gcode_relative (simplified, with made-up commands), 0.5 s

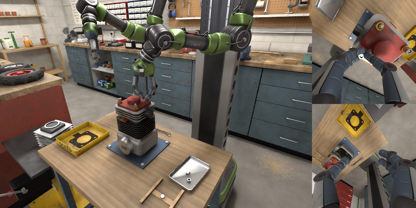R 535 -335 384, 0 0 -100, -59 -81 0, 70, tips 0 -45 145, 12 43 147, -12 43 146. L 517 -64 257, 2 2 -100, 52 -85 0, 2, tips 0 8 145, 12 -6 146, -12 -17 147. Base. Camera 1027 395 549, -70 -56 -44, -61 79 -4

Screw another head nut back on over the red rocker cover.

T1 G91 G1 X0.0 Y-0.4 Z-0.1 A0.0 B0.0 C0.0 S70.4
T2 G91 G1 X-3.4 Y0.4 Z-0.6 A1.5 B-3.9 C-55.4 S0.0
T2 M100 (thumb) 0.0 -6.2 -3.2
T2 M100 (index) 0.0 5.2 -2.6
T2 M100 (middle) 0.0 3.5 -1.7
